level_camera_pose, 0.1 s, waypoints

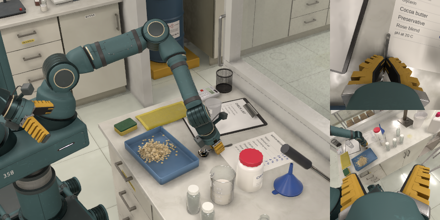R -345 736 1010, 79 60 11, 10 4 -99, 87. L 149 1110 1335, 37 91 20, 47 0 -89, 2. Camera 1127, -2 57 82, 100 4 0
R414684502579560511510504401087 L537778584537591520547500411002

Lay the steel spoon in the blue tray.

L536769583537591520547500412000
